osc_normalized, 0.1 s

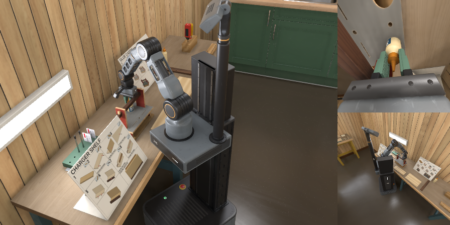R 107 -431 141, 2 1 -100, 47 -89 0, 24. Base. Camera 844 1057 1305, -45 -65 -61, -80 59 -5

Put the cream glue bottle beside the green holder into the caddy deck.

[0.000, 0.000, 0.000, 0.000, 0.000, 0.000, 0.28, 0.000, 0.000, 0.000]
